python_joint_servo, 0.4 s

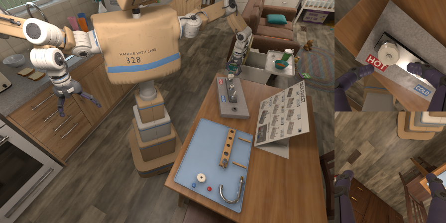R joints 150 49 -128 127 -77 35 69, 293 -335 1165, 0 0 -100, 0 100 0, 126, tips 0 -74 146, 0 74 147. L joints 67 115 -118 86 -40 13 -105, 3 684 889, 0 0 -100, 98 20 0, 52, tips 0 35 132, 0 -34 133. Torso joints 593. Base. Camera 838 -130 1663, -62 20 -76, 33 94 -2
right.servo_j([2.613, 0.855, -2.239, 2.209, -1.351, 0.605, 1.197])
right.gripper.move(0.126)
right.move_thumb(0.000, -0.074, 0.146)
right.move_index(0.000, 0.074, 0.147)
left.servo_j([1.162, 2.013, -2.063, 1.499, -0.706, 0.225, -1.826])
left.gripper.move(0.052)
left.move_thumb(0.000, 0.035, 0.132)
left.move_index(0.000, -0.034, 0.133)
torso.move(0.593)
base.move(0.000, 0.000, 0.000)

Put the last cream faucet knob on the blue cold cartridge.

right.servo_j([2.613, 0.857, -2.241, 2.207, -1.352, 0.605, 1.193])
left.servo_j([1.160, 2.015, -2.059, 1.503, -0.708, 0.222, -1.825])
left.gripper.move(0.053)
base.move(0.055, -0.026, 0.000)
